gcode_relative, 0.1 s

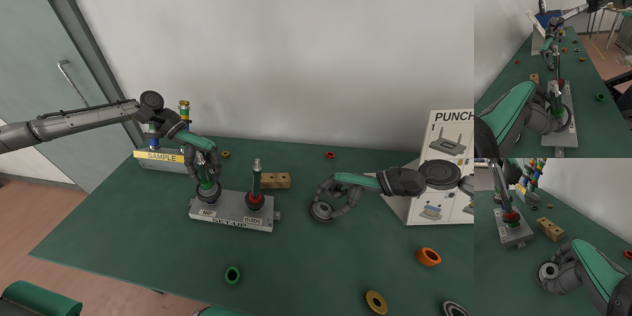R 444 -154 41, -34 37 -86, 74 68 0, 26, tips 16 18 124, 15 74 125, 7 44 74, -10 40 65, -21 39 59. L 404 174 126, -47 -18 -86, -37 93 1, 18, tips 16 -24 125, 15 -69 125, 7 -45 64, -10 -43 56, -22 -41 51. Base. Head 13 33. Camera 157 20 447, 72 19 -67, 23 -97 -4

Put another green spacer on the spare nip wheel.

T1 G91 G1 X0.3 Y-0.2 Z-0.8 A0.0 B0.0 C0.0 S19.9
T1 M100 (thumb) 0.0 0.9 0.0
T1 M100 (index) 0.0 -1.3 0.0
T2 G91 G1 X16.2 Y9.9 Z5.5 A0.0 B0.0 C1.5 S20.1
T2 M100 (thumb) -0.9 0.9 0.0
T2 M100 (index) -0.1 -1.8 0.2
